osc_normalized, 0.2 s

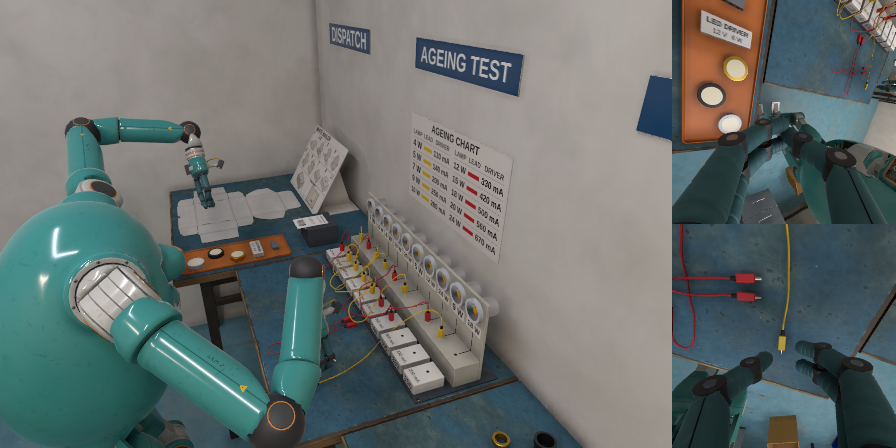R 373 -265 81, -1 -1 -100, 18 -98 0, 24, tips 0 -21 145, 12 21 146, -12 20 146. L 360 395 230, -2 -51 -86, -3 -86 51, 0, tips 0 5 144, 12 -3 146, -12 -3 146. Base. Camera 36 -984 824, 44 78 -45, 86 -51 -3

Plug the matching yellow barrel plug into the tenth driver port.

[-0.010, 0.003, -0.040, -0.005, 0.008, 0.000, 0.61, 0.000, 0.000, 0.000, 0.000, 0.000, 0.000, 0.000, 0.000, 0.000, 0.000, 0.000, 0.000, 0.000, 0.000, 0.000, 0.99, 0.000, 0.000, 0.000, 0.000, 0.000, 0.000, 0.000, 0.000, 0.000, 0.000, 0.000, 0.000]
